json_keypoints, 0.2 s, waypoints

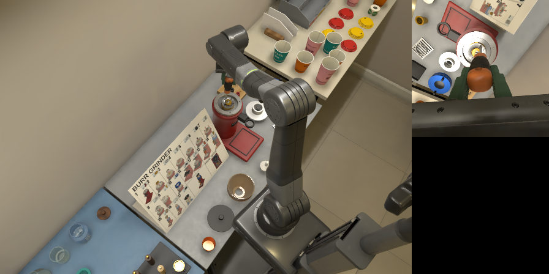R 532 -190 433, 0 0 -100, 71 70 0, 31. Base. Camera 37 448 1450, 32 -35 -88, -69 -73 3
{"arm": {"points": [532.7, -189.7, 552.7, 514.1, -207.7, 432.7, 550.4, -171.7, 432.6]}, "base": [0.0, 0.0, 0.000]}

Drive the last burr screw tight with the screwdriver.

{"arm": {"points": [532.2, -189.6, 553.1, 524.7, -196.6, 433.1, 538.9, -182.5, 433.1]}, "base": [-0.1, 0.1, 0.000]}
